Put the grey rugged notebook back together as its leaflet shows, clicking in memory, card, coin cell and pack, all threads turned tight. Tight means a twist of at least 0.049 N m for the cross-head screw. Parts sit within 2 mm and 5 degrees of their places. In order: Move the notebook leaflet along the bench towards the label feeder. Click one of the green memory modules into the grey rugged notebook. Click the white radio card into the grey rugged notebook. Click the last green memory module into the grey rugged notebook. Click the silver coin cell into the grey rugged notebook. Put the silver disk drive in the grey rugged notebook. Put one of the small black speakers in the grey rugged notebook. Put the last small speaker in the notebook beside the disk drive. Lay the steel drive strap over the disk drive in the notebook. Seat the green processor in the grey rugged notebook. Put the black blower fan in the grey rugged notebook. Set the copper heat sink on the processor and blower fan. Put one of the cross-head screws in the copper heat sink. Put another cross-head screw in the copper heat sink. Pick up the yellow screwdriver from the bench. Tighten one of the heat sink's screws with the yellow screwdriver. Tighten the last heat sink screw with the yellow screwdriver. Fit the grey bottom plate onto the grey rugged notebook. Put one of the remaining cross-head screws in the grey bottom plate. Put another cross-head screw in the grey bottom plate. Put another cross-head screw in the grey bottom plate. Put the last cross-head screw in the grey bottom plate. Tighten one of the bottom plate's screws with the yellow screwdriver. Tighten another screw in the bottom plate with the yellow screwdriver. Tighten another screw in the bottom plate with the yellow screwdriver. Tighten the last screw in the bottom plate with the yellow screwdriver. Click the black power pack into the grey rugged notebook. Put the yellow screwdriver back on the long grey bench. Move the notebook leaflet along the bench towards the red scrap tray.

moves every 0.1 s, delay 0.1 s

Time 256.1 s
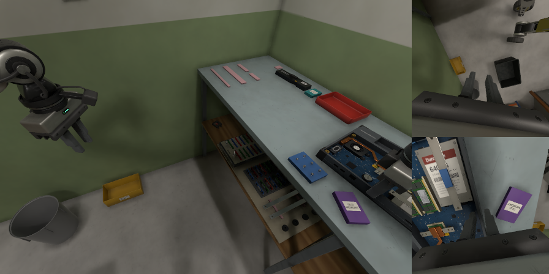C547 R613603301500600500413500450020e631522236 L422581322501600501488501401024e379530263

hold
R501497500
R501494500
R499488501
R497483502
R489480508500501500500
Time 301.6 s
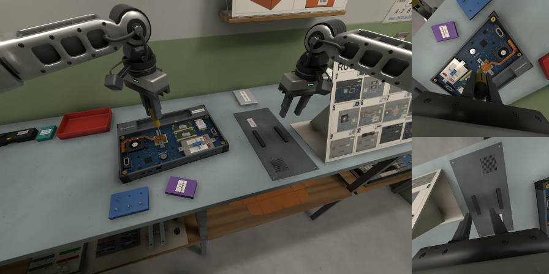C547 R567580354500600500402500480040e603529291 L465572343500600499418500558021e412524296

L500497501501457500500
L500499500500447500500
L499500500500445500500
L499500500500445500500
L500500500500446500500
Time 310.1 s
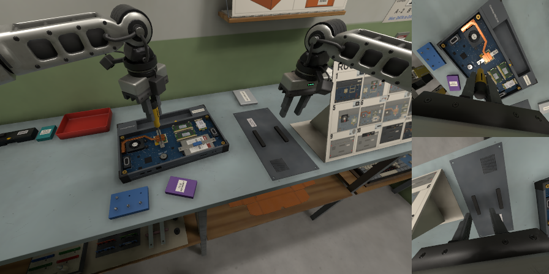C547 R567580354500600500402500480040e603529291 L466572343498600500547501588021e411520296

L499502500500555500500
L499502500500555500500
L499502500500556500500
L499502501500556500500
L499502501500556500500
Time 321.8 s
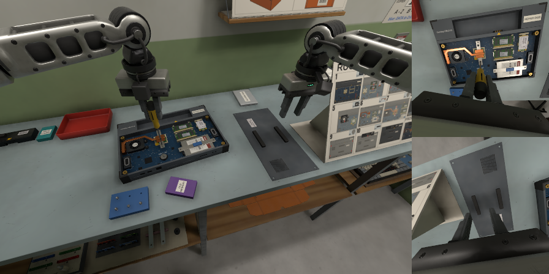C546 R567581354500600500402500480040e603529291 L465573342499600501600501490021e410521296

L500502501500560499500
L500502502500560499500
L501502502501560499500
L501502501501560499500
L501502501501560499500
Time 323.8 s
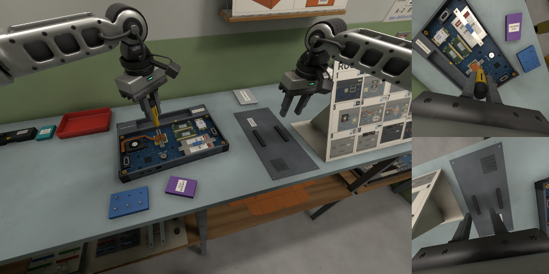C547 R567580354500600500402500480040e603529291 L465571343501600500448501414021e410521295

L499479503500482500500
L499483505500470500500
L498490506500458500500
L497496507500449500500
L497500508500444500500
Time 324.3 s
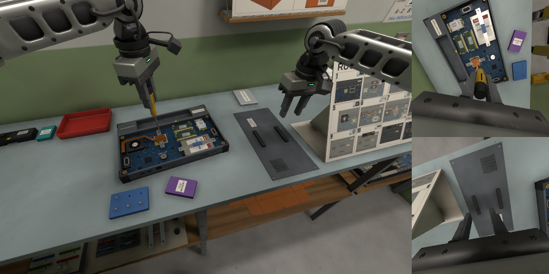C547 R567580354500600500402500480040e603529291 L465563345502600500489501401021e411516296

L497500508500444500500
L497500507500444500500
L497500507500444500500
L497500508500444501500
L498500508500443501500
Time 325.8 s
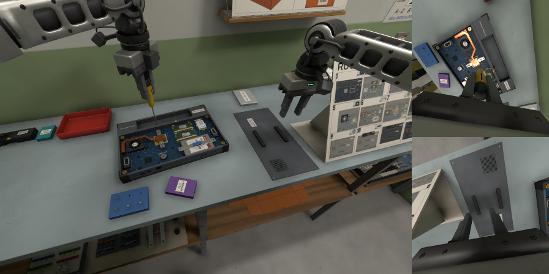C547 R567580354500600500402500480040e603529291 L460564356499600499527501596021e418514299

L500512500
L500508500
L500504500500500500500
hold
hold
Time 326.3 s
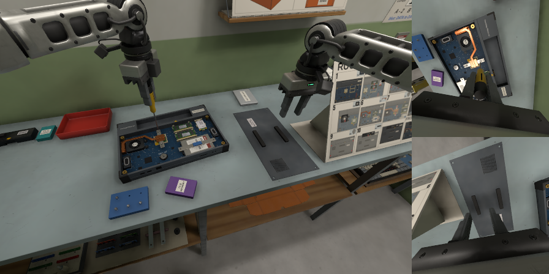C547 R567580354500600500402500480040e603529291 L460570357499600499519501598021e418516299

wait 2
L500501500
L499502500
L499505500
L499506500
L499505500
L499504501
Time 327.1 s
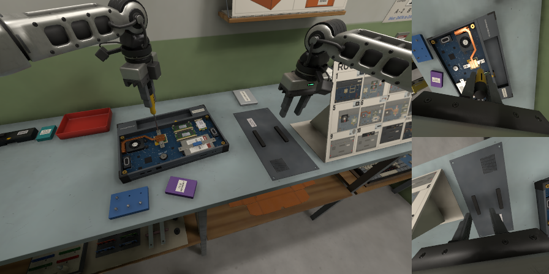C547 R567580354500600500402500480040e603529291 L460571357499600499519501598021e418517299

hold
hold
L500505500
hold
hold
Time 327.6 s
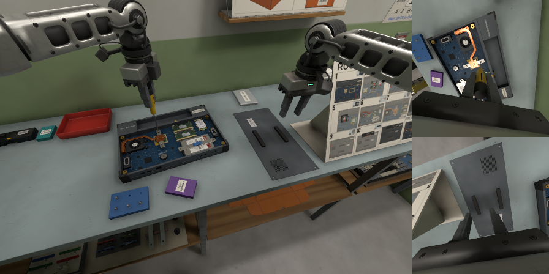C546 R567580354500600500402500480040e603529292 L460571357499600499519501598021e418517299

hold
L500500500500500501500
L501497500
L500497500
L499498501500500499500
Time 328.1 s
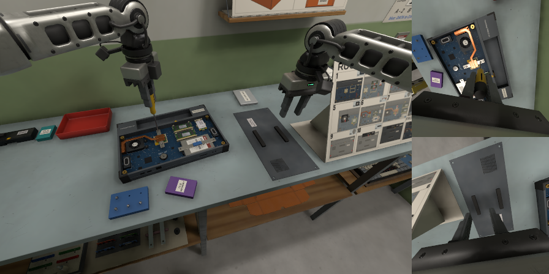C547 R567580354500600500402500480040e603529291 L460571356498600499519501598021e418517299

L499501501
L500504500
L500504500
L500504500
hold
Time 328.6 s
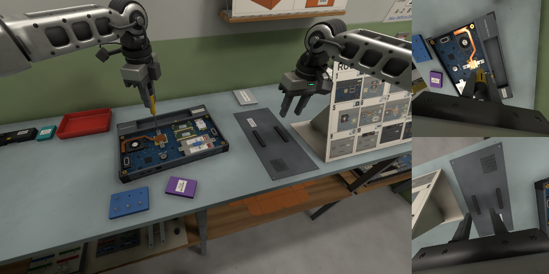C547 R567580354500600500402500480040e603529291 L460572357498600499519501598021e418517299

hold
hold
L500502500500523500500
L500502500500546500500
L500502500500555499500
L500502501500555499500
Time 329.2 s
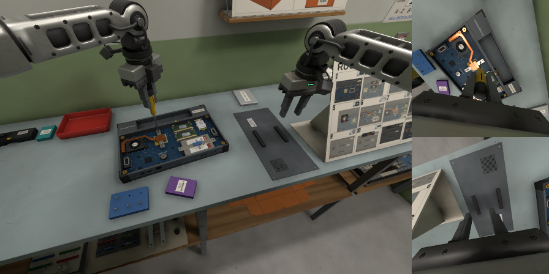C546 R567580354500600500402500480040e603529291 L460572357498600500549501587021e418518299

L500502501500556500500
L500502501500556500500
L500502501500556500500
L500502501501556499500
L501502500501556499500
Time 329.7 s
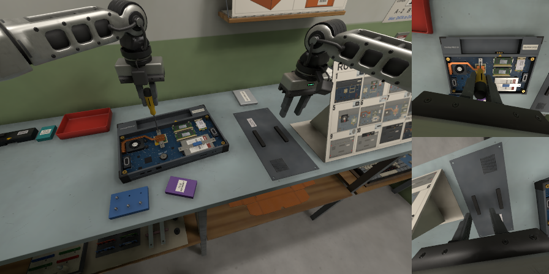C546 R567580354500600500402500480040e603529291 L460572357499600500600501503021e417519299

L501502501501556500500
L501502501500556500500e499500499
L501502501500556499500
L501502501501556499500
L502502500501556499500
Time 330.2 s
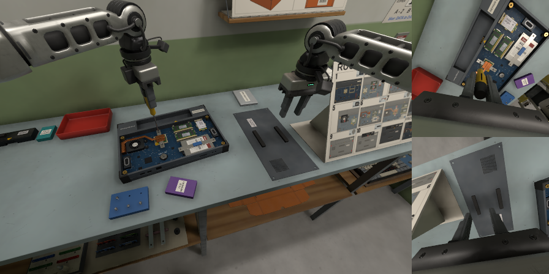C546 R567580354500600500402500480040e603529291 L460572357500600501554501416021e417520299

L502502500500556499500
L502502500500556499500
L502502500500556499500
L502502500500556499500
L502502500500556499500
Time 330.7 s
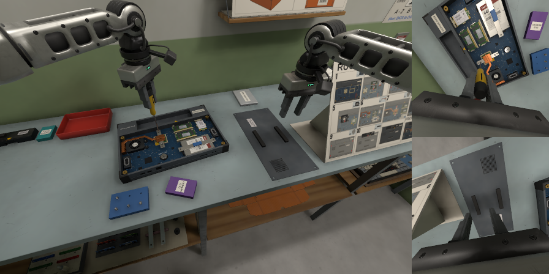C546 R567580354500600500402500480040e603529291 L460572357500600500457500410021e417520299

L501502500500556499500
L501502500499556499500
L501502500499556499500
L501502499500556499500
L501501499500552499500
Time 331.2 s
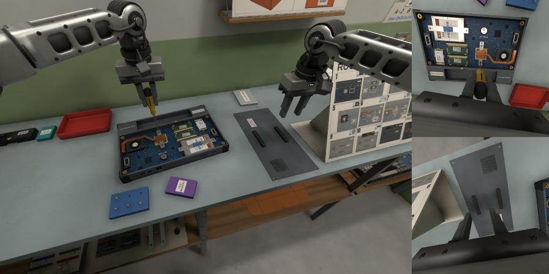C546 R567580354500600500402500480040e603529291 L460572357500600499402500480021e418521299

L501499499500533499500
L501496500499509500500
L501495500500480500500
L500497500500457500500e499495499
L500499500500447500500
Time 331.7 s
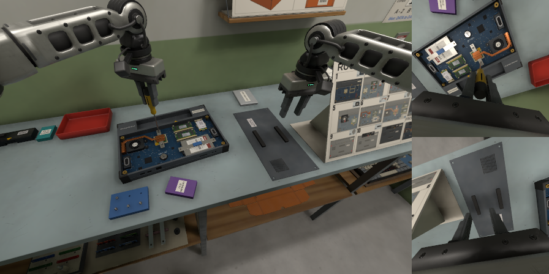C547 R567580354500600500402500480040e603529291 L460571357500600498404501527021e418521299

L500500501500445500500
L500500501500445500500
L500500500500446500500
L500500500500446500500
L500500500501445500500
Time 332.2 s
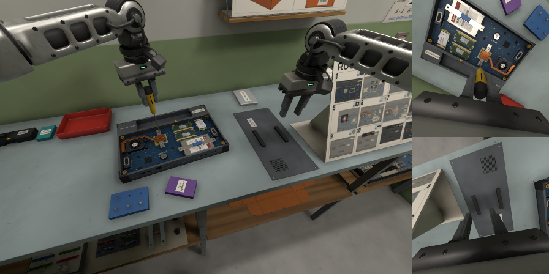C547 R567580354500600500402500480040e603529291 L460571357501600499419500441021e417520299

L500500501501445500500
L500500500500446500500
L500500500500446500500
L500500500500445500500
L499499500500445500500e500496500
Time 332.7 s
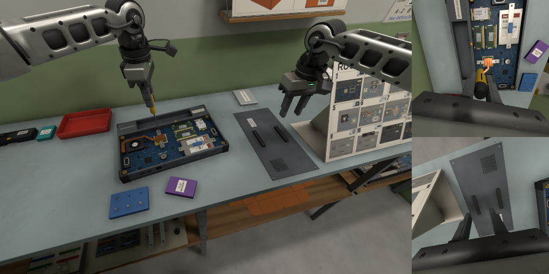C547 R567580354500600500402500480040e603529291 L460571357501600501517501402021e417520298

L499499500500445500500
L500500500500445500500
L500501500500445500500
L500500500500445500500
L500499500500446500500
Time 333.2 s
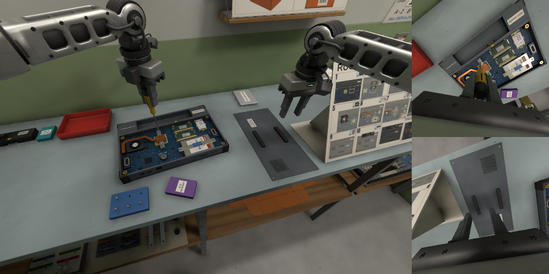C547 R567581354500600500402500480040e603529291 L460572357500600501593501464021e417519298

L500500500500446500500
L500500500500445500500
L500500499500445500500e502496501
L500500499500445500500
L500500500500445500500
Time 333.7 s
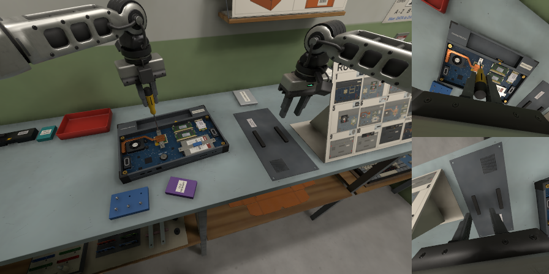C547 R567581354500600500402500480040e603529291 L460571357499600500580501560021e417518299

L501500500500449500500
L501503500500468500500
L500505500
hold
L499505500
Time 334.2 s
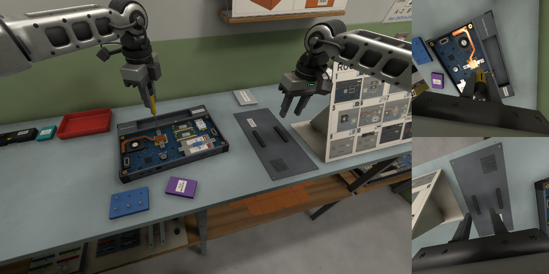C546 R567580354500600500402500480040e603529291 L460572357499600500523500597021e418517299

L499505500499500500500
hold
hold
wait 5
L500501500500501501500
L501497500
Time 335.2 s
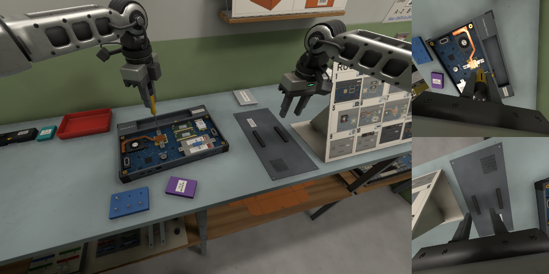C546 R567580354500600500402500480040e603529292 L460572357499600500523501597021e418517299

L499497500
L498498500
L498502499500500499500
L499504500
L500504500
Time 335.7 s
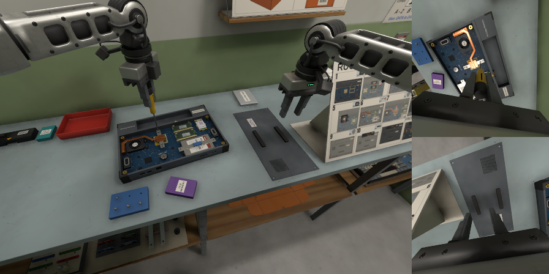C547 R567580354500600500402500480040e603529291 L460571357499600500523501597021e418517299

L500504500
hold
hold
hold
L500502500500522500500
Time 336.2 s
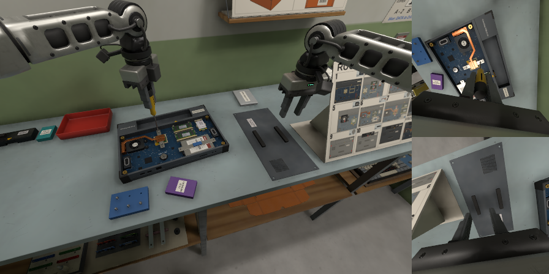C546 R567580354500600500402500480040e603529291 L460572357499600500523500597021e418518299

L500502501500545500500
L500502501500554500500
L500502501500555500500
L500502501500555500500
L500502501501555500500
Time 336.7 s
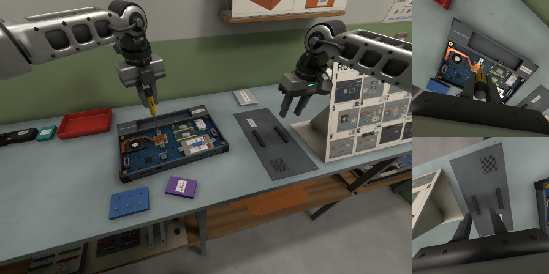C546 R567580354500600500402500480040e603529291 L460572357499600500582501558021e417519299

L500502501501556500500
L501502502501556500500
L501502502501555500500
L501502502501555500500
L501502501501556499500e498498499
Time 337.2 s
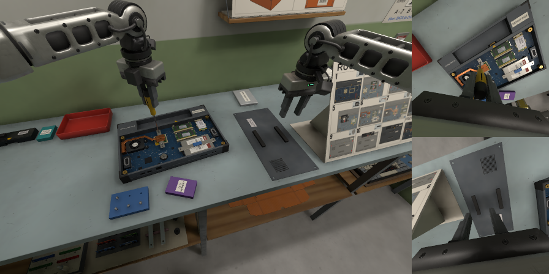C546 R567580354500600500402500480040e603529292 L460573357499600501588501452021e417520299

L501502501501556499500
L501502501501556499500
L502502501501555499500
L502502501501555499500
L502502501500556499500
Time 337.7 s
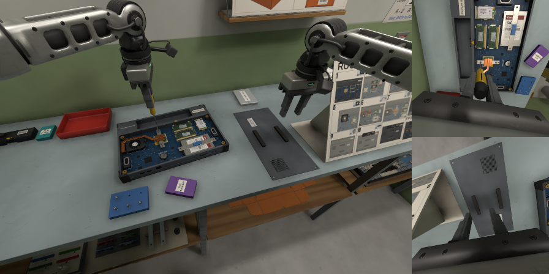C546 R567580354500600500402500480040e603529292 L460572357500600500506500400021e417519299

L502502501500556499500
L501502500500556498500
L501502500500556498500
L500502499500555499500
L501502499500555500500
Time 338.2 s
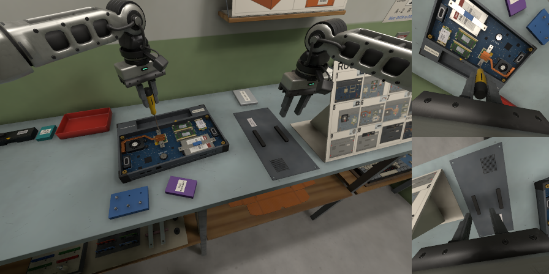C546 R567580354500600500402500480040e603529291 L460572357501600499417501444021e417520299

L500502499500555500500
L500502500500556500500
L500501500500552500500
L500499500500533500500
L500496501500509500500
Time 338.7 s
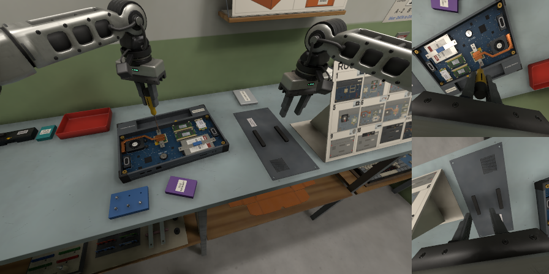C547 R567580354500600500402500480040e603529291 L460572356500600499406500535021e418521299

L500495501500480500500
L501496501500457500500
L501500500500447500500
L500501500500445500500e498497499
L500500500500445500500
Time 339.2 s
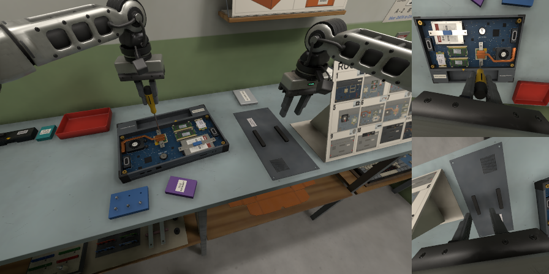C547 R567580354500600500402500480040e603529291 L460571357501600499402500478021e418520299

L500499500500446499500
L500500501501446500500
L500500501500445500500
L500500500500445500500
L500500500500445500500
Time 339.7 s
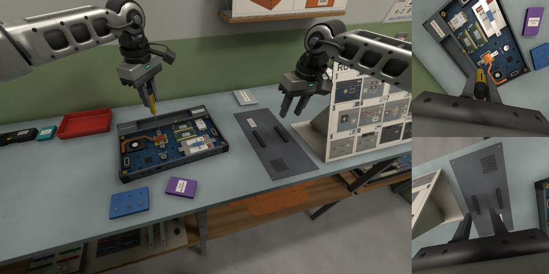C547 R567580354500600500402500480040e603529291 L460571357502600500468501405021e417520299

L500500501500445500500
L500500501500446500500
L500500500500446500500e500494499
L499499500500445500500
L499499500500445500500
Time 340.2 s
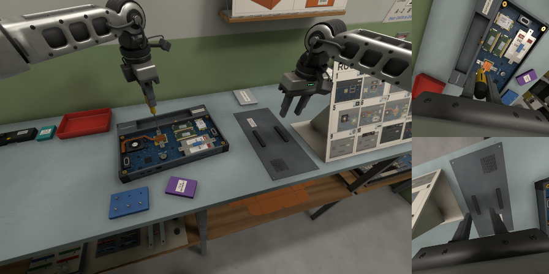C547 R567580354500600500402500480040e603528291 L460571357501600501563501423021e417518299

L500500500500445500500
L500500500500445500500
L499499500500446500500
L499500499500446500500
L500500499500445501500
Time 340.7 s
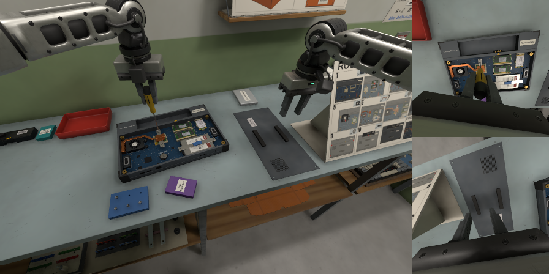C547 R567580354500600500402500480040e603529291 L460571357500600501599500513021e417517298

L500500499500445501500
L500500500500445500500
L500500500500445499500
L500500500500449500500
L500503500500468500500
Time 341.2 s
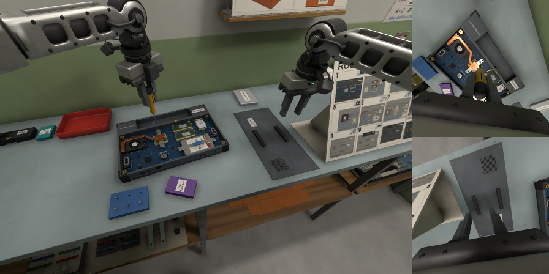C547 R567580354500600500402500480040e603529291 L460571357499600500550501587021e418516299

L500506500500488500500
hold
hold
hold
L499502500500523500500
L499502500500545500500
